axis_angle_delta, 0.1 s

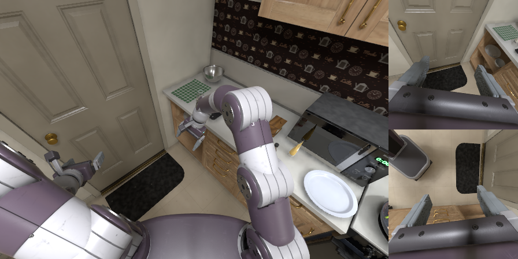R 480 36 332, -6 35 -93, 60 76 25, 94. L 332 413 410, 82 26 -51, 30 -95 0, 94. Base. Head 0 49. Camera 23 2 936, 66 0 -75, 0 -100 0

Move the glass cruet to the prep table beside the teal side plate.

right position: 0.0 0.0 0.0; rotation: -0.30 -0.95 0.03 0.1
left position: 0.0 0.0 0.0; rotation: 0.44 -0.83 -0.35 0.1
base: 3.4 0.1 -2.6
